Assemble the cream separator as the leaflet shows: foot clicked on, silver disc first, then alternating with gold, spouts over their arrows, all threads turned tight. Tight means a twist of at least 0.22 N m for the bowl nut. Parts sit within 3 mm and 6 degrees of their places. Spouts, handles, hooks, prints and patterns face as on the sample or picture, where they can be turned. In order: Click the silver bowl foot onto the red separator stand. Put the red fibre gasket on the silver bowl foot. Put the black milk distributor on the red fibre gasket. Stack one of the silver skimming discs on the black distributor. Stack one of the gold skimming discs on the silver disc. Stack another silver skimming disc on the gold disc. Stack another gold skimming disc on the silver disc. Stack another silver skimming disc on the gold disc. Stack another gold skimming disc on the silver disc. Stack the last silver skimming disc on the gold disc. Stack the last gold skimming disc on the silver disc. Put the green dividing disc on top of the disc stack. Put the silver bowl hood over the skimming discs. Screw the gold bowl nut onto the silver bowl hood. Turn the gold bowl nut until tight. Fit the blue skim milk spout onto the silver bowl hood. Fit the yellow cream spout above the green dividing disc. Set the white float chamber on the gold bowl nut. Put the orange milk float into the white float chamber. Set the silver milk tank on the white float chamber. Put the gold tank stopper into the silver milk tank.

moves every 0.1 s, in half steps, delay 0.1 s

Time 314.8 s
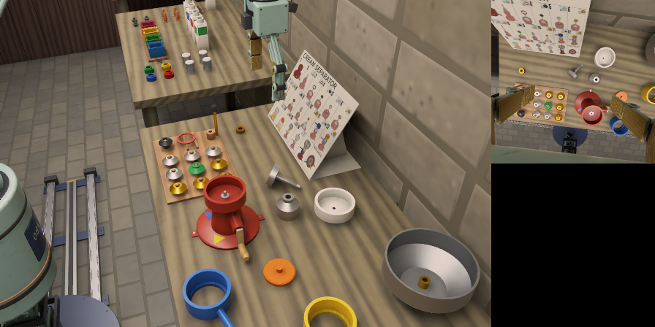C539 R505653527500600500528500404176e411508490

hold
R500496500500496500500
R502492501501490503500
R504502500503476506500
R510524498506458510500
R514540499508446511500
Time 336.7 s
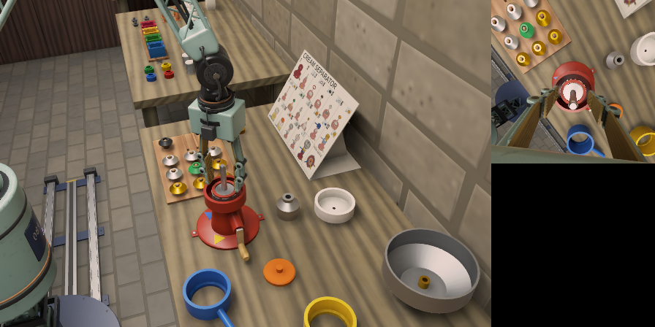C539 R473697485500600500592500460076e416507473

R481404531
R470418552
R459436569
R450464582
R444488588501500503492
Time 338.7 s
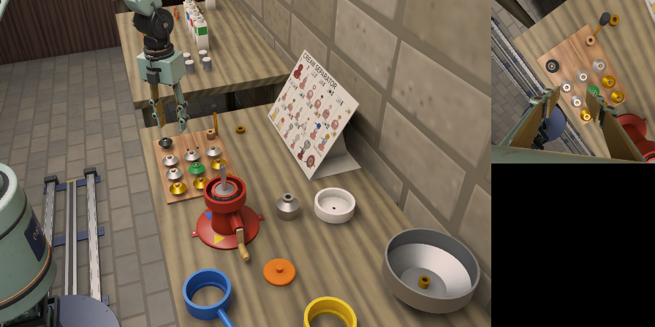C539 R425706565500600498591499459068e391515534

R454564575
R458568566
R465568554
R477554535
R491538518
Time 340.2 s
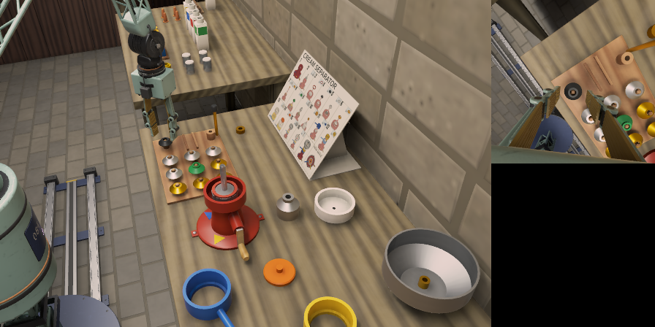C539 R413729583500600500591500459068e393533555

R500522500
R500516500
R500510500
hold
hold
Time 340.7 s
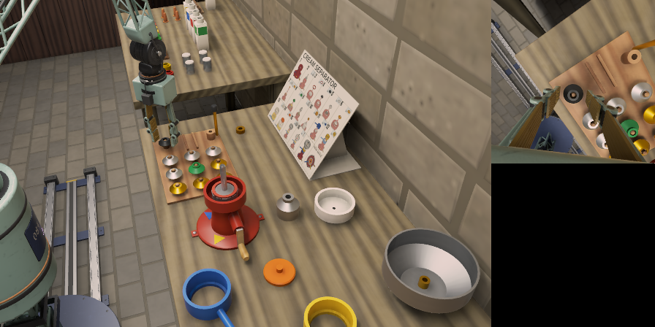C539 R413734583500600500591500459068e394536557

R500500500500500500480
hold
hold
hold
hold
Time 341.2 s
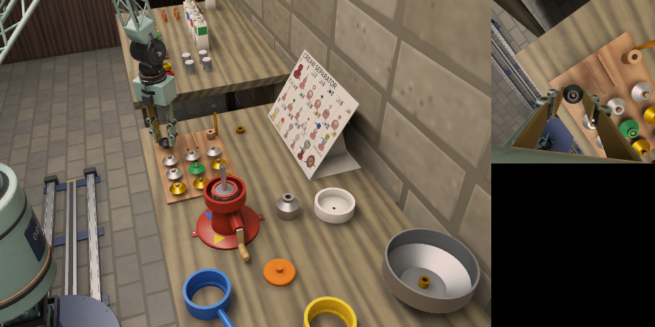C539 R413734583500600500591500459050e394536557

hold
R500486500
R502470496
R508444484
R519428469
R532424447
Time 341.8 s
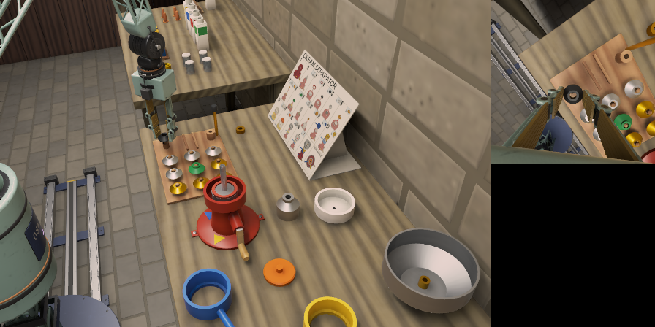C539 R415724580500600500591500460050e392527550

R543434430
R552444419
R552448414
R553454413
R555456413
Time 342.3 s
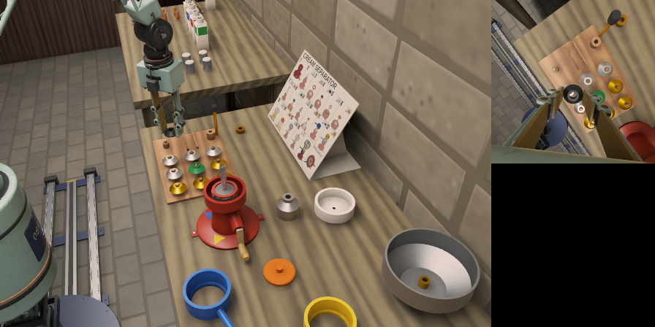C539 R428708559500600502591501460050e396514527

R556456412
R554458411
R554458411
R556458412
R556458412
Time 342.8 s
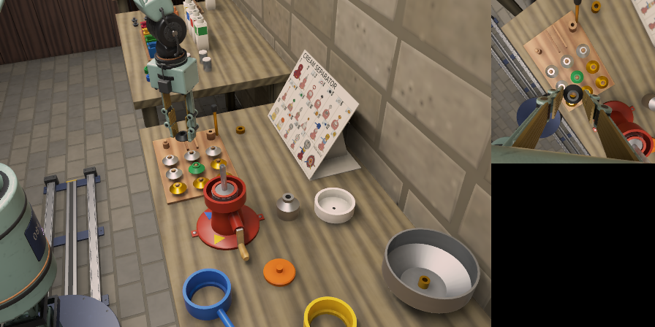C539 R442696536499600502591501460050e400505506

R556458412
R556460410
R556462410
R556464410
R556464410
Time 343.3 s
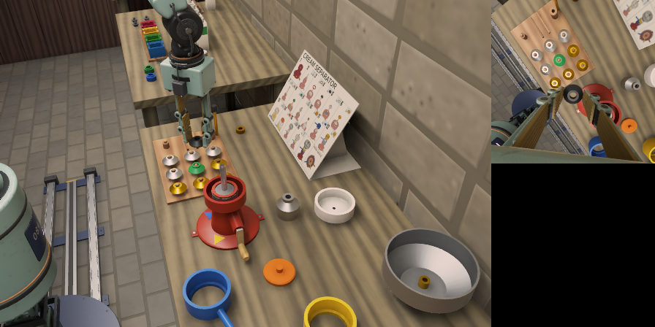C539 R456685512499600502591502460050e401500487

R557468408
R556470407
R556478410
R552490419
R536506444
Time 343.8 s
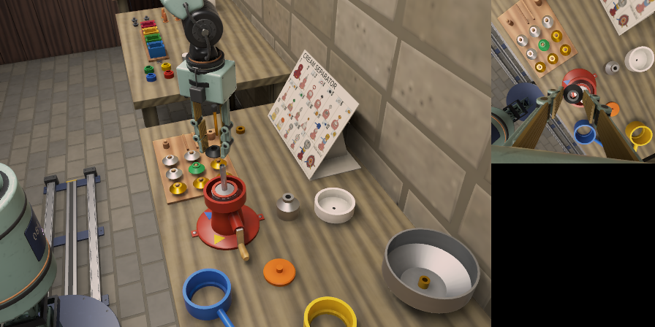C539 R471678488499600502591502459050e404499472

R519516469
R508514489
hold
R500502500
hold
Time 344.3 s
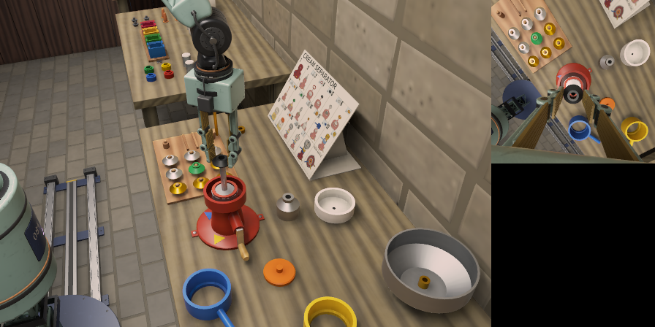C539 R473681484500600500591500459050e406500471

hold
hold
R500506500
R500514500
R500518500
R500522500
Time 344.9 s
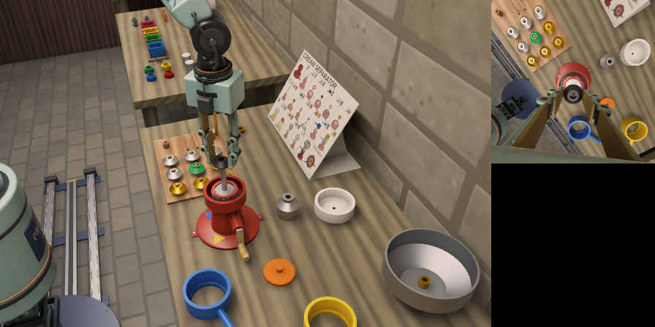C539 R473683484500600500591500459050e408501471

R500534500
R500552500
R500564500
R500566500
R500554500
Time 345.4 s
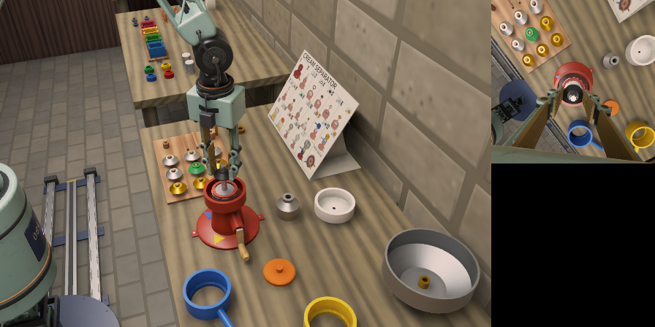C539 R473695484499600500591501459050e418509473

R500540500
R500524500
R500516500501500498521
hold
R500504500
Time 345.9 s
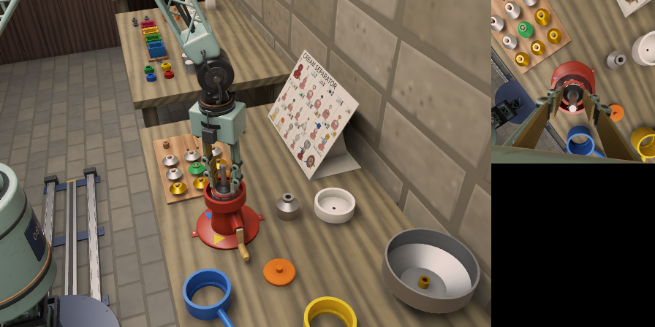C539 R473704484500600500591500459053e423513474

R500500500
hold
hold
hold
hold
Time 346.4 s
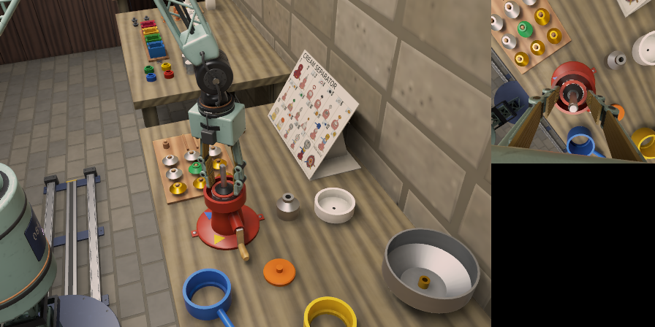C539 R473704484500600500591500459072e423513474

R500488500
R500472500
R497444501
R495420504
R488404514
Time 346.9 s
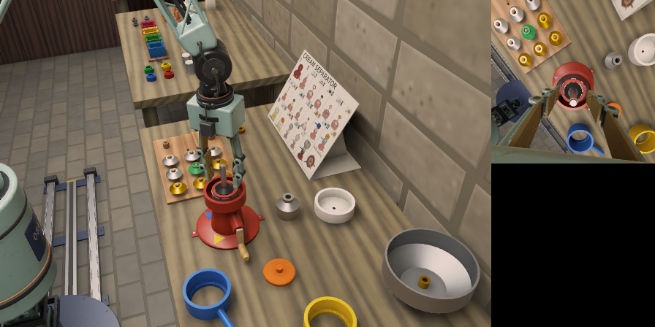C539 R473693484500600500591500459072e414506472

R480406526
R465426545499502502500
R449452563
R440494575499504502500
R438526576
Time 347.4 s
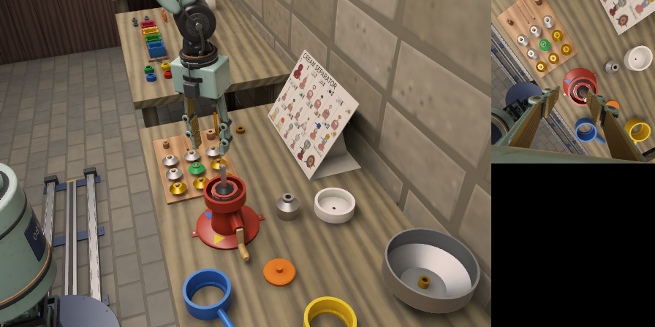C539 R462677497501600499591499458072e397496478

R439550572501502503500
R440560570503504504500
R444566568
R446570564504502502500
R448572561504502502500
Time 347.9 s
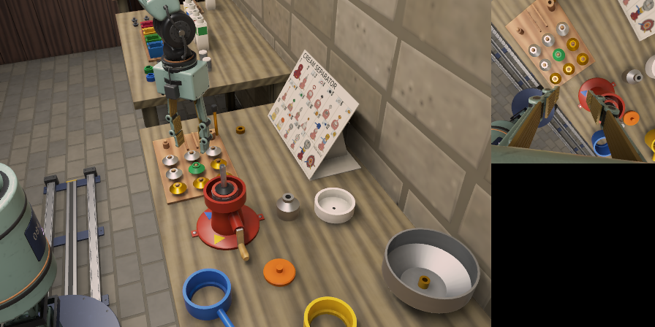C539 R447692516501600499590499455072e400502494

R448574561504502502500
R448576561504504502500
R448576561
R451576558
R452580556502502501500
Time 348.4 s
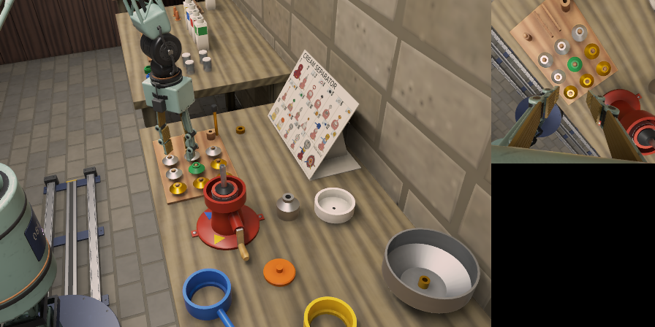C539 R434712532500600499589499453072e407514514

R458578550
R464574542504502502500
R478558525
R489538512
R495518504
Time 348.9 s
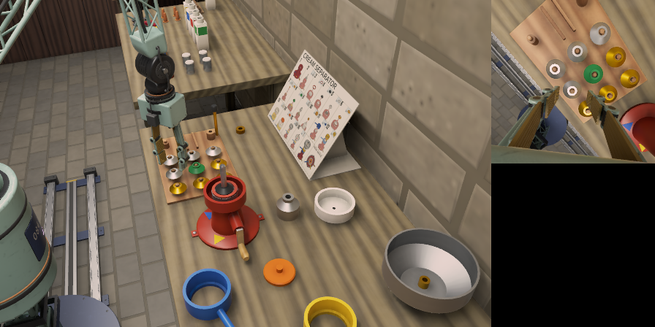C539 R426729541500600500588500452072e412527530

hold
hold
hold
R502512501
R502524501
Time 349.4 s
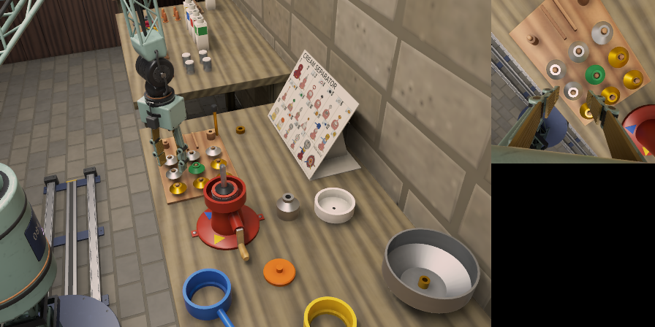C539 R426730541500600500588500452071e413529530

R502530501
R500528500
R498522499
R500512500
R500504500
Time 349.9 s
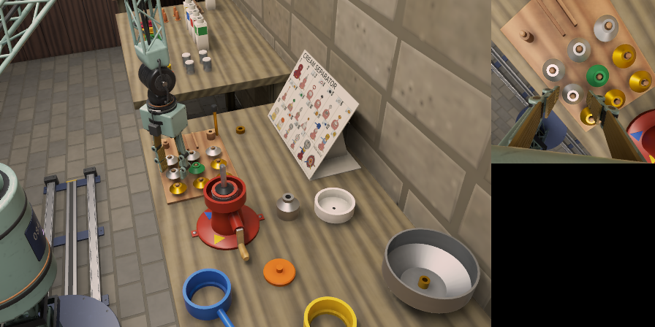C539 R426737541500600500588500452072e417535533

hold
hold
R498500499500500500481
hold
R500502500
hold
